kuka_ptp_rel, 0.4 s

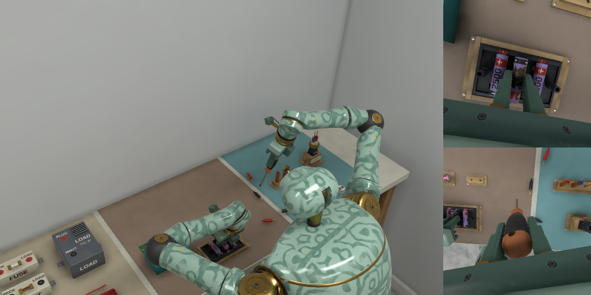R joints 151 54 -108 121 -104 106 -158, 453 -231 276, 29 1 -96, 14 -99 4, 33. L joints 101 19 -98 119 -148 102 63, 448 18 43, 34 -5 -94, -14 -99 0, 17. Torso joints 230. Base. Camera -365 853 1373, 56 -56 -61, -70 -72 2

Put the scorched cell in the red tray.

R: PTP_REL {A1 -0.03, A2 -0.08, A3 0.01, A4 -0.04, A5 0.01, A6 -0.01, A7 0.03}
R: GRIP(0.0)
L: PTP_REL {A1 6.38, A2 8.07, A3 4.87, A4 4.42, A5 7.26, A6 2.71, A7 -5.67}
L: GRIP(0.0)
